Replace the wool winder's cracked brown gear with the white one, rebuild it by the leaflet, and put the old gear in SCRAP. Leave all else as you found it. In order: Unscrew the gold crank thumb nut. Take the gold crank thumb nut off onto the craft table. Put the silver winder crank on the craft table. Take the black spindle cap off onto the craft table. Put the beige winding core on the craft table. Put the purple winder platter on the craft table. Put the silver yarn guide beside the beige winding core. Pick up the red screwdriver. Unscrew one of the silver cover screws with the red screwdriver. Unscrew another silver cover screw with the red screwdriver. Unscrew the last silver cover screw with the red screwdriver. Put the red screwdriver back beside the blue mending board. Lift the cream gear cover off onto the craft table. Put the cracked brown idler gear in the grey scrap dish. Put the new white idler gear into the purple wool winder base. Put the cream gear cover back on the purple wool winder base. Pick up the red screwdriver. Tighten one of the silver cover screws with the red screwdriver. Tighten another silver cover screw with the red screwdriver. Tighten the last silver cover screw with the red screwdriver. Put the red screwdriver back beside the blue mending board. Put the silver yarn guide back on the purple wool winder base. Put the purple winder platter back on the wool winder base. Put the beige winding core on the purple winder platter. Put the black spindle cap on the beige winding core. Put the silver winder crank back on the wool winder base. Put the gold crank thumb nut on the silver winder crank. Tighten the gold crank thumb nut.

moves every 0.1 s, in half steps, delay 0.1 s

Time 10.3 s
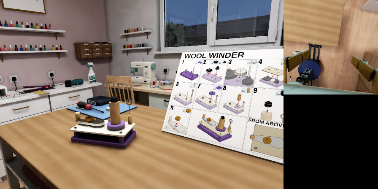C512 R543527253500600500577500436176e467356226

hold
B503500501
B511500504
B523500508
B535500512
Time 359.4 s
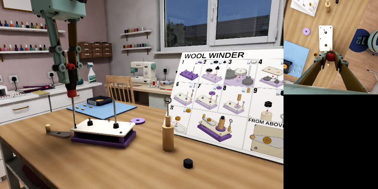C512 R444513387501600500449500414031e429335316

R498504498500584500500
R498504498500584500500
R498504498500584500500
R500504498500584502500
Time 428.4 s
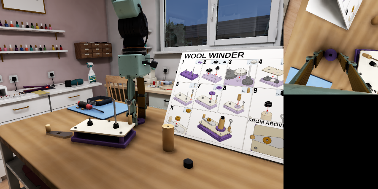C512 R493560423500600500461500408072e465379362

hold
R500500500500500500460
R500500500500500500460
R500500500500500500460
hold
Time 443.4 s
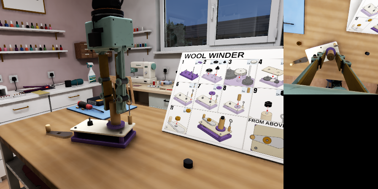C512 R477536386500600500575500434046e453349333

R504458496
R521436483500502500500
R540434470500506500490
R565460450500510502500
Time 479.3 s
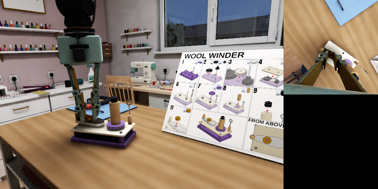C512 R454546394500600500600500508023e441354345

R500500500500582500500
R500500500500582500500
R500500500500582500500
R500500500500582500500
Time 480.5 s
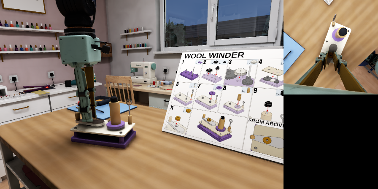C512 R454546394500600500483500401023e440355345

R500500500500580502500
R500500500500582500500
R500500500500582498500
R500500500500582500500
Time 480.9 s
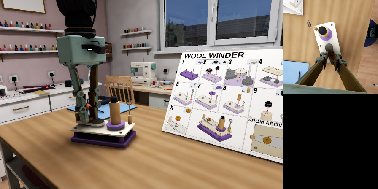C512 R454546394500600500430500428023e441355345

R500500500502582502500
R500500500500582500500
R500500500500582498500
R500500500500566500500
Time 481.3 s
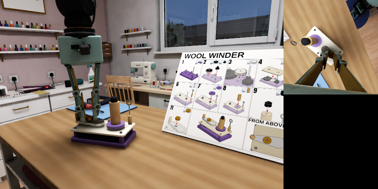C512 R454546394500600500402500481023e441355345

R500500500500534500500
R500500500500510500500
hold
hold
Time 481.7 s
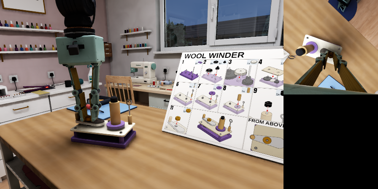C512 R454546394500600500401500512023e440355345

R500500500500500500510
R500500500500500500507
hold
hold
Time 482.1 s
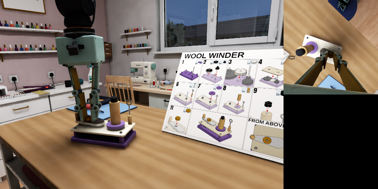C512 R454546394500600500401500512030e440354345

R500500500500484500500
R500500500500452500500
R500500500500428500500
R500500500500420500500
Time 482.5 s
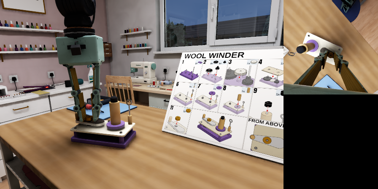C512 R454546394500600500400500496030e440355345

R500500500500418500500
R500500500500418500500
R500500500500418500500
R500500500500418500500
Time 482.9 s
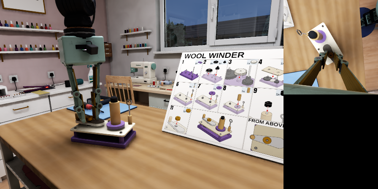C512 R454546394500600500420500440030e440355345

R500500500500420500500
R500500500500420500500
R500500500500418500500
R500500500500418500500
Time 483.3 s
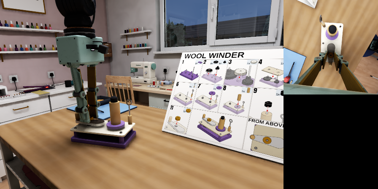C512 R454546394500600500468500405030e441354345

R500500500500420500500
R500500500500420500500
R500500500500418500500
R500500500500418500500
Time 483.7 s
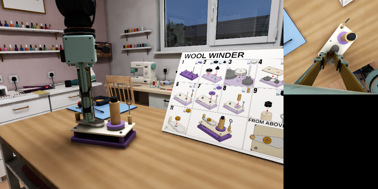C512 R454546394500600500527500404030e441354345

R500500500500418500500
R500500500500420500500
R500500500500420500500
R500500500500418498500
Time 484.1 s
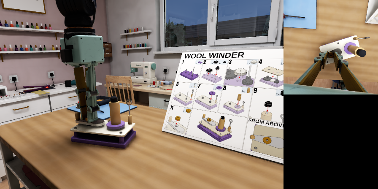C512 R454546394500600500577500436030e441355345

R500500500500418498500
R500500500500420500500
R502500500500420500500
R500500500500418500500
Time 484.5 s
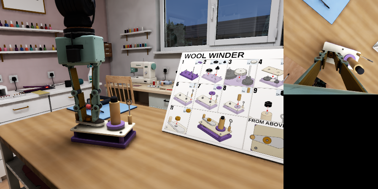C512 R454546394500600500600500491030e440355345

R498500500500418500500
R500500500500420500500
R500500500500420500500
R500500500500418500500
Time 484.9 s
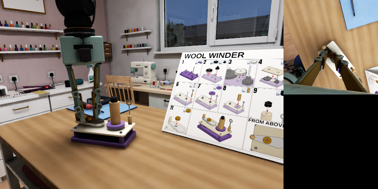C512 R454546394500600500587500550030e441355345

R500500500500418500500
R500500500500420500500
R500500500500420500500
R500500500500418500500
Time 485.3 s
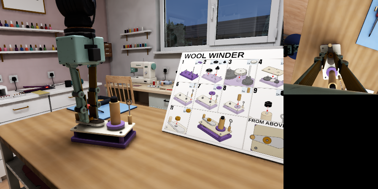C512 R454546394500600500543500590030e441355345

R500500500500418500500
R500500500500420500500
R500500500500420500500
R500500500500418500500
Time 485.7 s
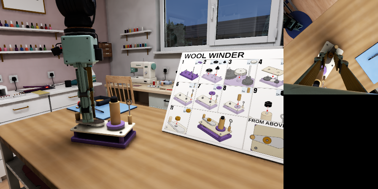C512 R454546394500600500484500599030e441355345

R500500500500424500500
R500500500500452500500
R500500500500484500470
hold
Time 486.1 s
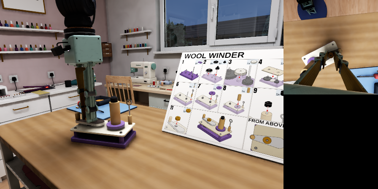C512 R454546394500600500438500579030e440355345

hold
R500500500500500500500
R500500500500506500500
R500500500500534500500
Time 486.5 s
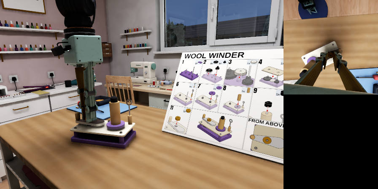C512 R454546394500600500438500578023e440355345

R500500500500566500500
R500500500500582500500
R500500500500584500500
R500500500500584500500
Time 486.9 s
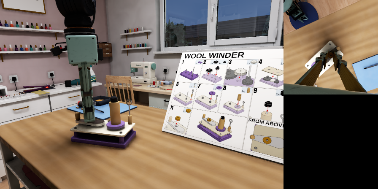C512 R454546394500600500473500596023e441355345

R500500500500584500500
R500500500500584500500
R500500500500584500500
R500500500500584500500
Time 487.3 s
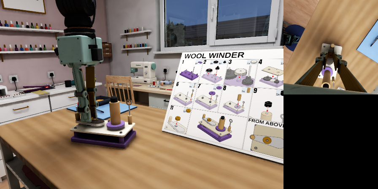C512 R454546394500600500535500594023e441355345

R500500500500584500500
R500500500500584500500
R500500500500584500500
R500500500500584500500
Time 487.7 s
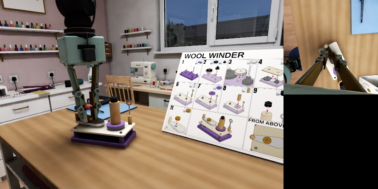C512 R454546394500600500583500556023e441355345

R500500500500584500500
R500500500500584500500
R500500500500584500500
R500500500500584500500
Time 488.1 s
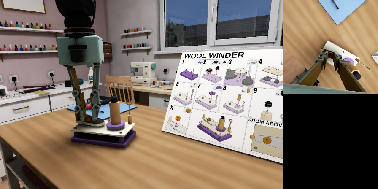C512 R454546394500600500600500497023e441355345

R500500500500584500500
R500500500500584500500
R500500500500584500500
R500500500500584500500
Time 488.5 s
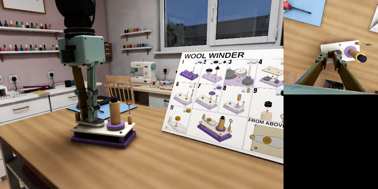C512 R454546394500600500579500439023e440355345

R500500500500584500500
R500500500500584500500
R500500500500584500500
R500500500500582500500
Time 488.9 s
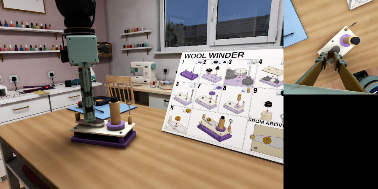C512 R454546394500600500528500404023e440355345

R500500500500582500500
R500500500500584500500
R500500500500584500500
R500500500500584500500
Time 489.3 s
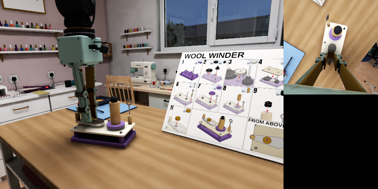C512 R454546394500600500468500405023e440355345

R500500500500584500500
R500500500500584502500
R500500500500584500500
R500500500500584498500
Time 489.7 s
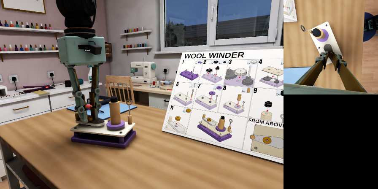C512 R454546394500600500418500442023e441355345

R500500500500584500500
R500500500502580502500
R500500500500554500500
hold
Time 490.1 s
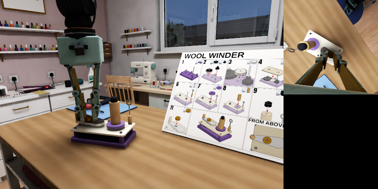C512 R454546393500600500400500500023e441355345

hold
R500500500502500500500
hold
R500500500500500500510
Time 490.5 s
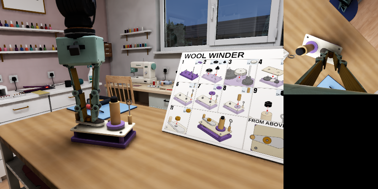C512 R454546394500600500400500509023e441355345

R500500500500500500507
hold
hold
R500500500500496500500
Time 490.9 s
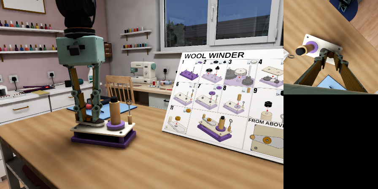C512 R454546394500600500400500509030e441355345

R500500500500470500500
R500500500500438500500
R500500500500422500500
R500500500500418500500
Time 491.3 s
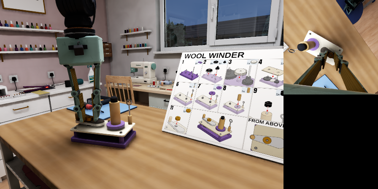C512 R454546394500600500401500487030e441355345

R500500500500418500500
R500500500500418500500
R500500500500418500500
R500500500500420500500
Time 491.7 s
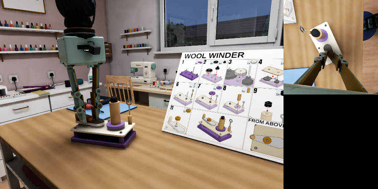C512 R454546394500600500426500433030e440355345

R500500500500420500500
R500500500500418500500
R500500500500418500500
R500500500500420500500
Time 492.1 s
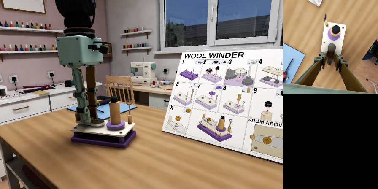C512 R454546394500600500477500403030e440355345

R500500500500420500500
R500500500500418500500
R500500500500418500500
R500500500500420500500
